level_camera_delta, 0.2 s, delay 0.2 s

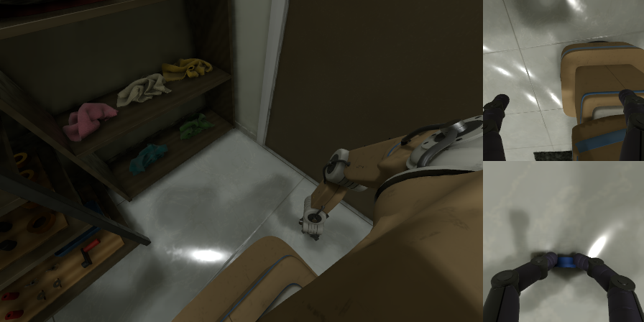R 321 865 207, 28 95 14, 46 0 -89, 16, tips 0 -15 146, 0 18 146. L -301 205 -69, 12 98 -14, 77 0 64, 126, tips 0 75 146, 0 -74 147. Base. Head -40 55. Camera 882, 0 82 57, 100 0 0

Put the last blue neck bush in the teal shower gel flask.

R500498500500500500484t500503498i500494497 L500500500 B500500500
